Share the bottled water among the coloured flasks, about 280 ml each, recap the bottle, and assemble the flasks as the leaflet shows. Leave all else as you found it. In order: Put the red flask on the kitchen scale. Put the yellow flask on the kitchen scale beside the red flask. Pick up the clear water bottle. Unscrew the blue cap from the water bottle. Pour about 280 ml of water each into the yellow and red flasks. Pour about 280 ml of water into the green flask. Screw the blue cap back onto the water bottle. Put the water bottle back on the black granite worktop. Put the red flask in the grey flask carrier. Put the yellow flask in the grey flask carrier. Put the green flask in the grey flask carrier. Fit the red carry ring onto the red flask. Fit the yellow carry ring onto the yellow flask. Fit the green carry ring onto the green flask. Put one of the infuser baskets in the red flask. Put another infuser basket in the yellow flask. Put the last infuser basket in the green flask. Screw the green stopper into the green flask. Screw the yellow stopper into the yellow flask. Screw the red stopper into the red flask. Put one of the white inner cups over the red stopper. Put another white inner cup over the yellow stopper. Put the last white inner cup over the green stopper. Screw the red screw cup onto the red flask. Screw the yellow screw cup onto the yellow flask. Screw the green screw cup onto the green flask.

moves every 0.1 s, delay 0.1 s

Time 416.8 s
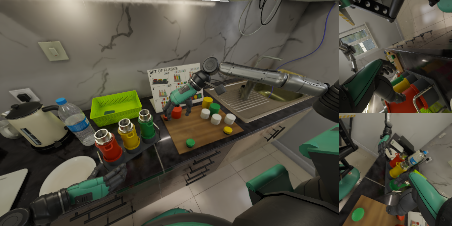C542 R512586340497600503403498474066t515506624i524587625m506587625r490540566l478539560e605537302 L447615296505538593402484511075t515498625i521408625m504408625r487408622l473406607e380556192 E477540

R510504498 L514499504502499500500e494495520
R510504498 L514499504501499500500e493491525
R514509497500499499500 L514503505500498501500e494490533
R525521495499498499500 L522505508502496502500
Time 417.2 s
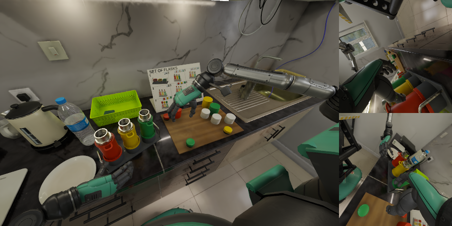C542 R516587339498600502404499473066t515506624i524587625m506587625r490540566l478539560e608537299 L452615298503536593402484509075t515498625i521408625m504408625r487408622l473406607e378552203 E477540

R532534494499498499500 L534506512504493502500
R529543495499498499500 L544506514505491502500
R520548497 L547504516506489502500e520530563
R511550499499499499500 L544502517507488501500e528534557
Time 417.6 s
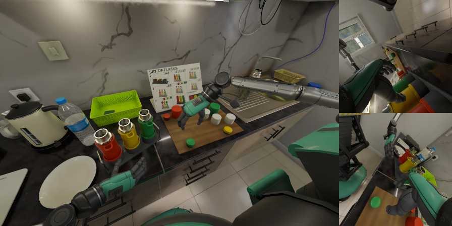C542 R528603337500600501405500470066t515506624i524587625m506587625r490540566l478539560e612540293 L467617304491529595402481497075t515498625i521408625m504408625r487408622l473406607e382561227 E477540

R504545499 L541499516507487499500e534537546
R501534499 L537496515508487498500e538539535
R501521499 L534495513508486497500e540538527
R500509499 L529493511508484496500e542536521
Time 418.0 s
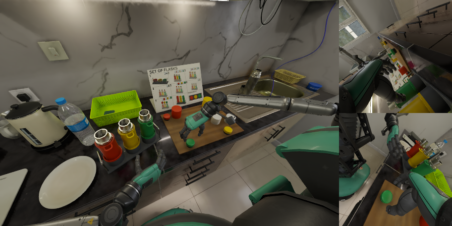C542 R530620336501600500405501470066t515506624i524587625m506587625r490540566l478539560e610542295 L483616310473519594404483476075t515498625i521408625m504408625r487408622l473406607e397577243 E477540

R500501500 L525491510508483496500
L520491510508484495500
L512491515508485495500
L499492525506487495500
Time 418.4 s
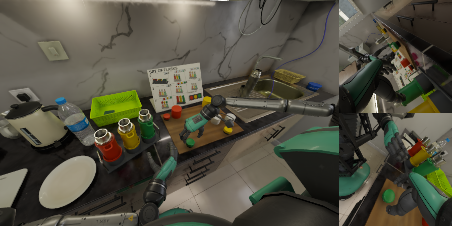C542 R530621336500600500405501470066t515506624i524587625m506587625r490540566l478539560e610542295 L492613315452511587412493453075t515498625i521408625m504408625r487408622l473406607e414588249 E477540

L488494534504490496500
L478498539502495498500e496491508
L475500537e489486508
L479499529
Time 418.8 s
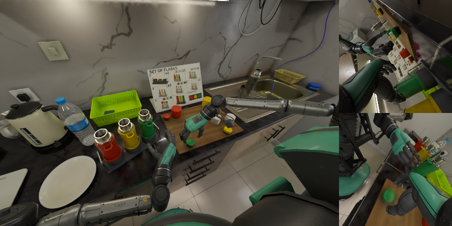C542 R530621337500600500405501470066t515506624i524587625m506587625r490540566l478539560e610542295 L485611329442508581419499442075t515498625i521408625m504408625r487408622l473406607e414586252 E477540

L487499518
L494499508
hold
hold
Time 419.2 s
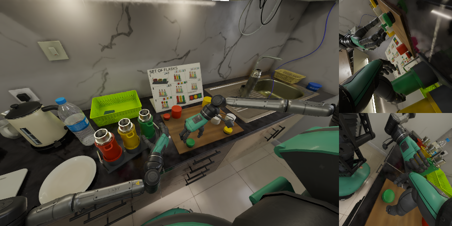C542 R530621337500600500405501470066t515506624i524587625m506587625r490540566l478539560e610542295 L481611336442509581418499442075t515498625i521408625m504408625r487408622l473406607e413584253 E477540

hold
hold
hold
hold
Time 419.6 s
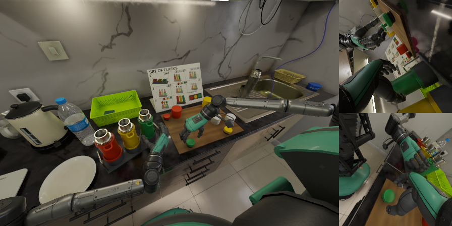C542 R530621337500600500405501470066t515506624i524587625m506587625r490540566l478539560e610542295 L481610336443509581418499442075t515498625i521408625m504408625r487408622l473406607e413584252 E477540

hold
hold
hold
hold
